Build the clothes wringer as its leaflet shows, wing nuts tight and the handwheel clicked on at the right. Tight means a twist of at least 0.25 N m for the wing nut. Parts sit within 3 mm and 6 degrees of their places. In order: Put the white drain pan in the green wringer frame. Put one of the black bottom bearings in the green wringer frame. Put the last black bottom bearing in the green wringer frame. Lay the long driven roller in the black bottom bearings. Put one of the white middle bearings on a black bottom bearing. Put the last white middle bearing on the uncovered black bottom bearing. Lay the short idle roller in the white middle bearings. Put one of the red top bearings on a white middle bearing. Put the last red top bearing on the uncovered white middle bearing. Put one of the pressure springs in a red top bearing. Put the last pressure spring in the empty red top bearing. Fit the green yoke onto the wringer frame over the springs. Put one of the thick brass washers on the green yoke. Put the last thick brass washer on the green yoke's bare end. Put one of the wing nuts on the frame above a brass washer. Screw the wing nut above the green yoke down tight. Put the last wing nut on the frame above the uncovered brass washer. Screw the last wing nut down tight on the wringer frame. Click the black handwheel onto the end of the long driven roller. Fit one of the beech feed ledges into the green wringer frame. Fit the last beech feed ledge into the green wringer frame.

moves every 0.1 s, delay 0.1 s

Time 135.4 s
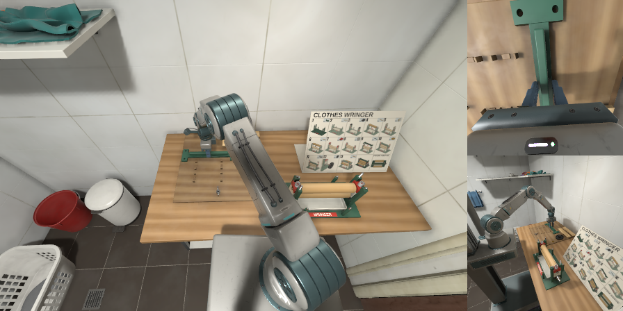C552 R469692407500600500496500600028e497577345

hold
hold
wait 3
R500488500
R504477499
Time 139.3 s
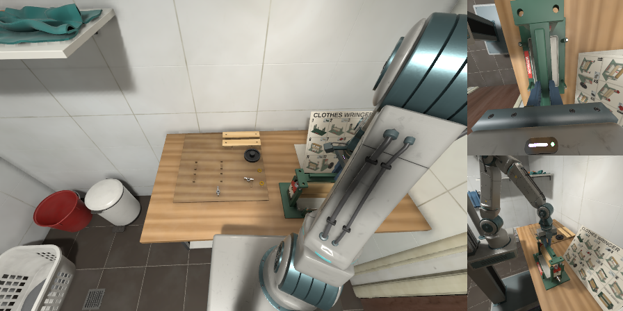C552 R595648344500600499498501600016e555525299

hold
R500503500500501500500
R499507500
R499509500
R500508500501500501500
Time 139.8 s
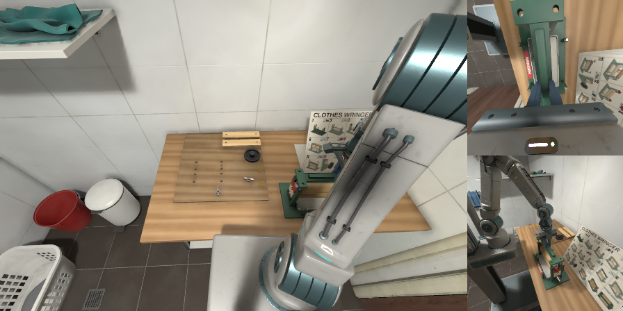C552 R595649345500600499499501600016e555526300

R500508499
R500510499
R499509500
R500509500
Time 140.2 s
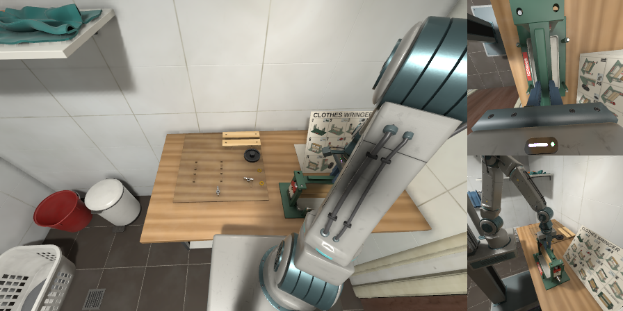C552 R595653345499600500499500600016e557527303

R500507500
R500505500
R499503500
hold
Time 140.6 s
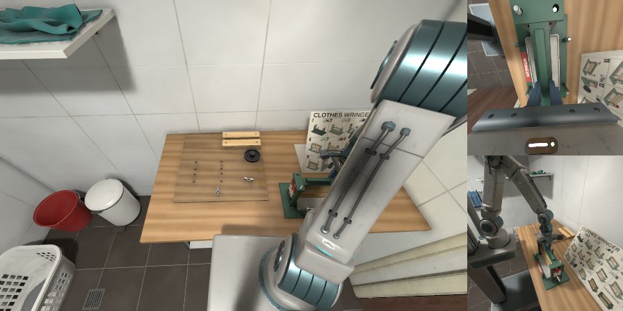C552 R595657345500600500499500600016e558528305

hold
R499501500500500501510
R499501500500500501509
hold
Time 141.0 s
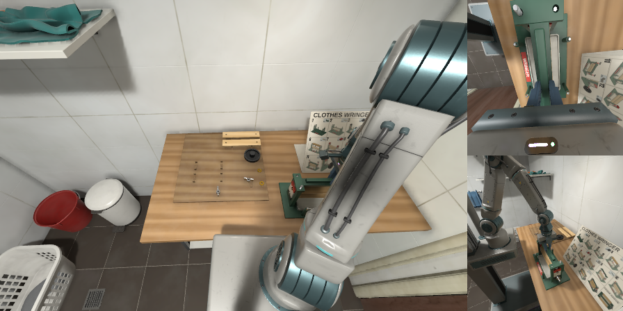C552 R595657345500600500499500600020e558528305

hold
hold
hold
R501489499
R499478501
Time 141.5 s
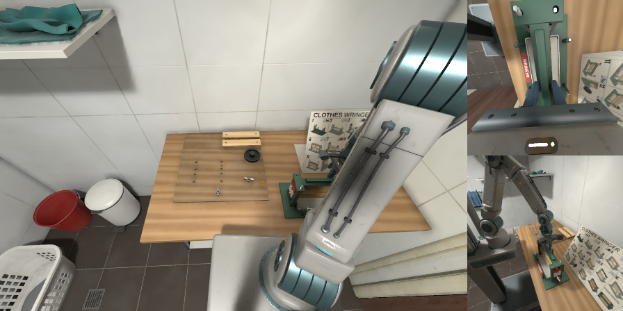C552 R595657345499600500499500600025e558528305

R490472512500502500500
R479476525500505500509
R470485538500508500500
R464494543500509500500
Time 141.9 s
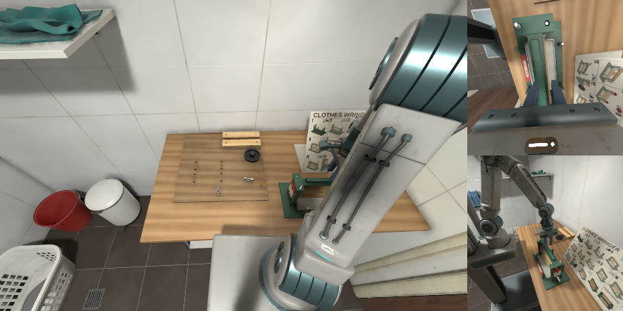C552 R591648349499600500502500600025e554526301

R460502545500510500500
R458507543500511500500
R455514538500511500500e481512528
R454520533500511500500e479514528
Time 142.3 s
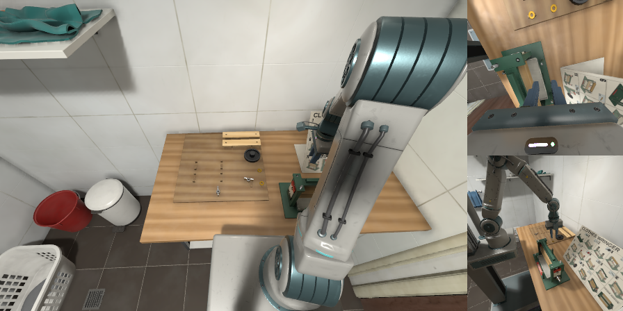C552 R576648366500600500515500599033e548528309

R453528525500510500500e479516528
R454534519500510500500e479517528
R455537514501510500500e478518528
R455539512501510501500e477520527
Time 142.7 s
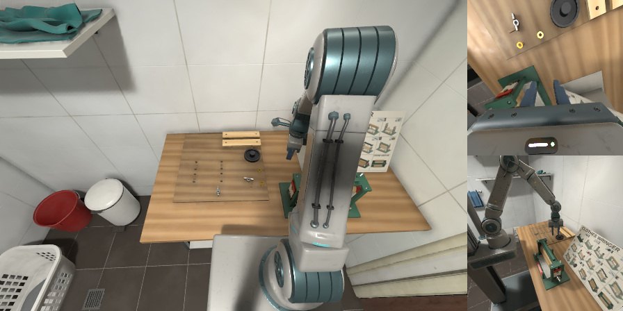C552 R557658377500600499530501596034e539534320

R457538509501510501500
R461536508500509500500
R467531507500507500500
R474526506500505500500
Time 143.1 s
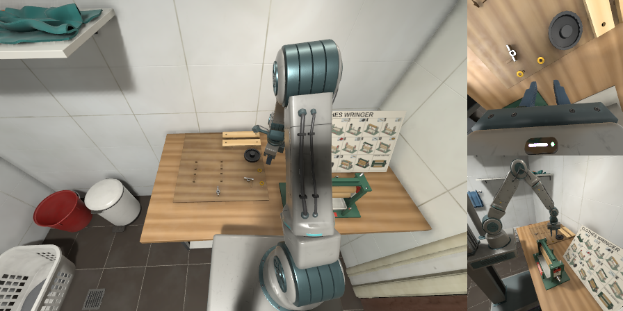C552 R541673381500600500542500591034e530543331

R485519504501503500500
R494514501
R500508500
hold
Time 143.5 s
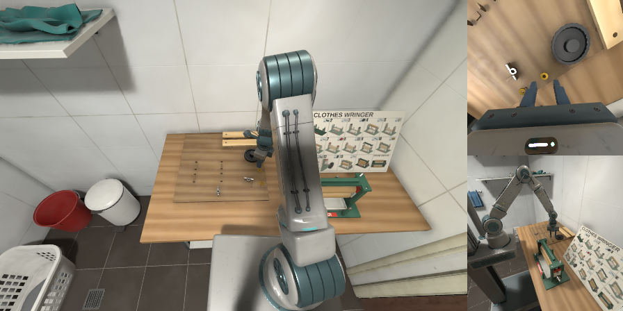C552 R533682383500600500547500588034e525549336

hold
hold
hold
R499509499
R499518498
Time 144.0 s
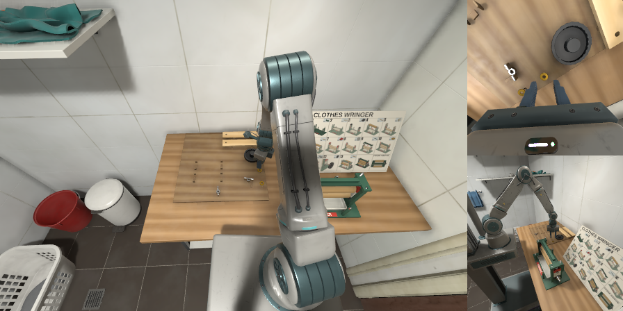C552 R533683383500600500547500588034e526549336

R499525498
R500525499
R501521499
R500514500
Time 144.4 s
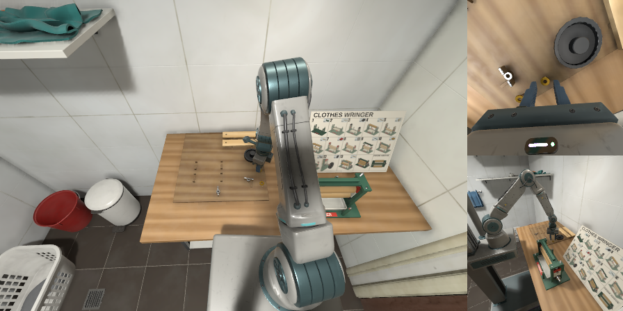C552 R533691382500600500547500588034e526554341

R500506501
R500502500
hold
R500500500499501500466
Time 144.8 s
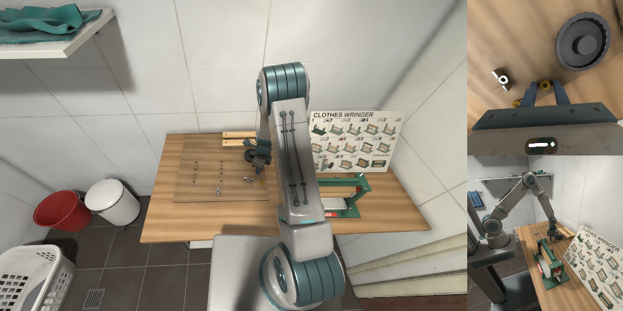C552 R533695382500600500547500588034e527557343

hold
R500500500500500500500
hold
hold
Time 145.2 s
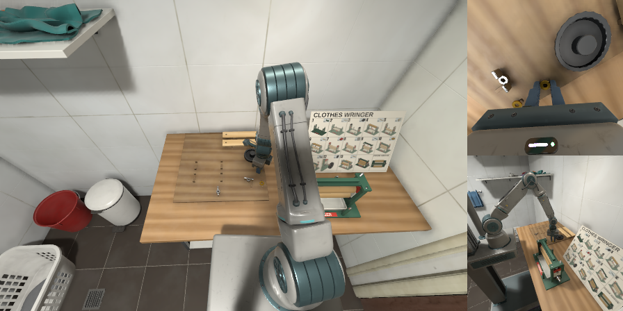C552 R533695382500600500547500588021e526557343

hold
R500489500
R501476499
R505462493
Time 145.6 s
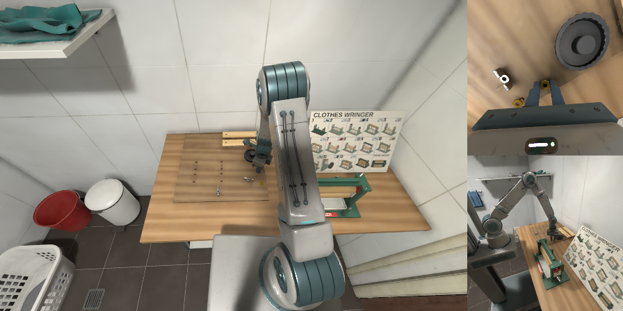C552 R533692382500600500547500588021e527556342

R511456484
R517453475e507463463
R521454470
R521455468
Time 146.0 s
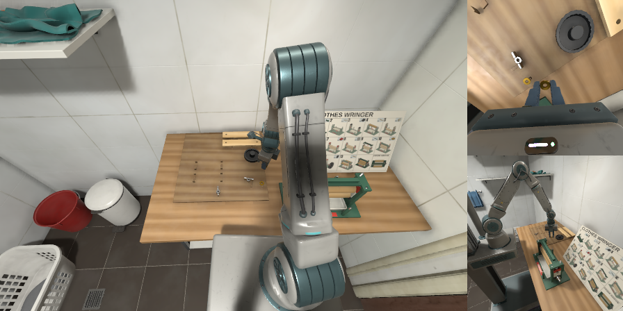C552 R538675375500600500547500588021e528543331

R522455468499501500500
R523455467
R523455467
R525459464
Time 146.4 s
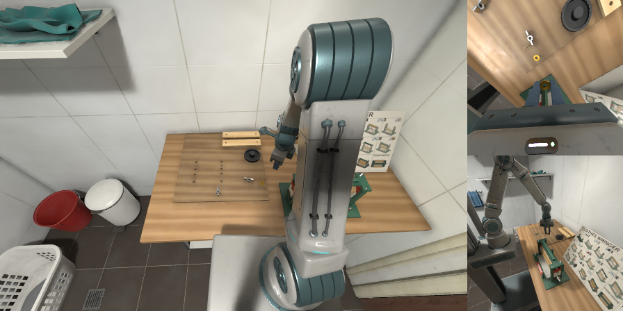C552 R547657362500600500548500588021e533530312

R527465462
R528478459
R529491459499501500500
R525503465
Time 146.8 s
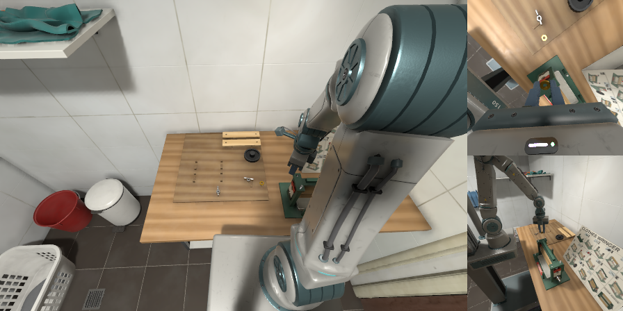C552 R557645347500600500548500588021e539522292

R519509474
R511512485
R505512494
R501508498
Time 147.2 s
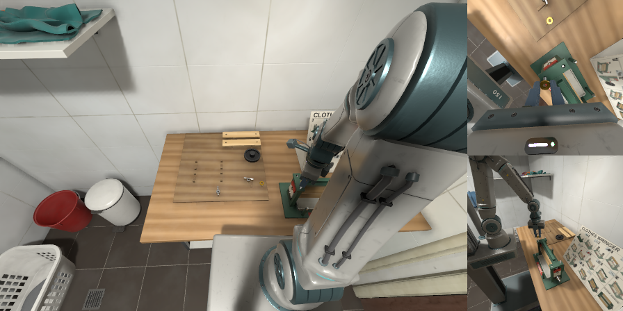C552 R564648338499600499549501587021e542521287

hold
hold
hold
hold
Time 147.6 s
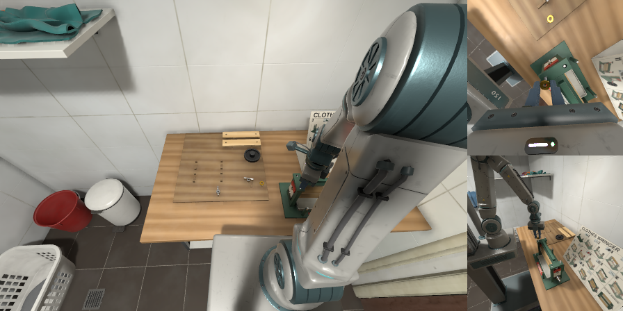C552 R564650337500600499549501587021e542521289

R500505501501500500500
R499509500
R499511500
R500509500
R500509500
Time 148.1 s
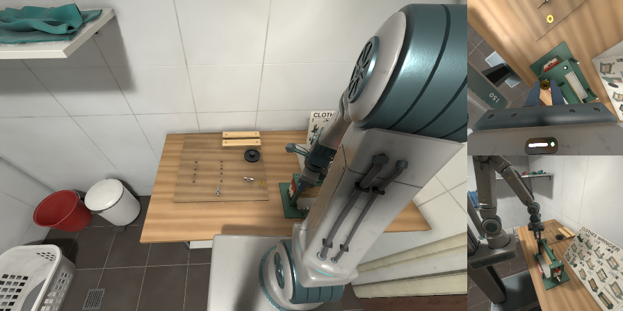C552 R564652337500600500549500587021e542522291

R500509500
R500509500
R500507500
hold
